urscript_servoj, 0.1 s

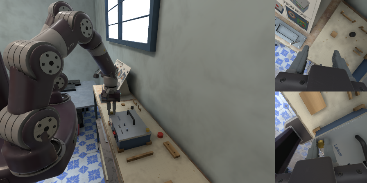R joints -48 18 29 93 -1 41 -24, 323 96 944, 0 -1 -100, 95 -30 1, 17. L joints 24 -1 21 124 -2 19 3, 371 329 1008, 28 14 -95, 42 -91 -1, 60. Torso joints 695. Base. Camera 196 -556 1336, 36 85 -38, 93 -37 5
servoj([-0.8317, 0.3128, 0.5050, 1.6233, -0.0156, 0.7085, -0.4251]) # right
rq_move(209) # right
servoj([0.4158, -0.0253, 0.3584, 2.1638, -0.0338, 0.3249, 0.0446]) # left
rq_move(93) # left
set_torso([0.695])
set_base([0.000, 0.000, 0.0000])

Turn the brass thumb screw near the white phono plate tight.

servoj([-0.8303, 0.3129, 0.5057, 1.6201, -0.0132, 0.7040, 0.0689]) # right
rq_move(219) # right
servoj([0.4156, -0.0240, 0.3584, 2.1627, -0.0341, 0.3250, 0.0450]) # left
